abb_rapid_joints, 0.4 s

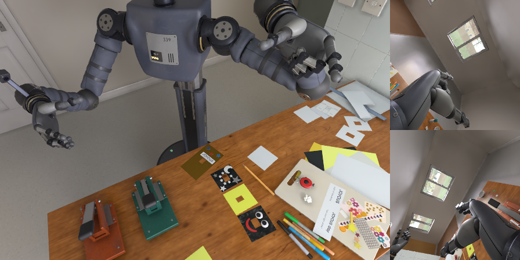R joints 37 19 -9 105 -93 63 -112, 550 -52 381, -22 97 13, 95 24 -19, 96, tips 15 -12 123, 20 106 124, 4 101 125, -13 105 122, -28 104 102. L joints 47 67 8 132 35 -96 140, 475 434 568, 98 -19 4, -19 -96 22, 72, tips 15 12 123, 15 -105 124, 6 -44 75, -10 -40 66, -21 -38 60. Torso joints 788. Camera 819 392 766, -61 -25 -75, -32 95 -6
T_ROB_R: MoveAbsJ [36.6,18.8,-9.0,104.7,-93.4,62.7,-111.7], vmax, fine, tool0;
T_ROB_R: g_MoveTo 96.0;
T_ROB_R: Set_thumb [15.0,-12.0,123.1];
T_ROB_R: Set_index [20.5,105.6,124.2];
T_ROB_R: Set_middle [4.0,101.0,125.3];
T_ROB_R: Set_ring [-12.5,105.2,121.8];
T_ROB_R: Set_little [-28.1,104.1,102.4];
T_ROB_L: MoveAbsJ [47.5,66.9,7.8,131.6,35.1,-96.0,140.2], vmax, fine, tool0;
T_ROB_L: g_MoveTo 71.8;
T_ROB_L: Set_thumb [15.1,12.3,123.0];
T_ROB_L: Set_index [15.0,-105.4,123.7];
T_ROB_L: Set_middle [6.3,-43.7,74.6];
T_ROB_L: Set_ring [-9.9,-40.0,66.1];
T_ROB_L: Set_little [-21.3,-38.5,60.5];
Set_torso [788.4];

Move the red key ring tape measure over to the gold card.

T_ROB_R: g_MoveTo 71.7;
T_ROB_R: Set_index [15.4,105.6,124.2];
T_ROB_R: Set_middle [6.3,44.1,77.8];
T_ROB_R: Set_ring [-10.3,40.4,68.1];
T_ROB_R: Set_little [-21.1,38.4,65.4];
T_ROB_L: g_MoveTo 72.0;
T_ROB_L: Set_thumb [15.0,12.0,123.1];
T_ROB_L: Set_index [14.8,-105.7,124.2];
T_ROB_L: Set_middle [6.4,-43.5,74.9];
T_ROB_L: Set_ring [-10.0,-40.0,66.1];
T_ROB_L: Set_little [-21.2,-39.4,59.7];
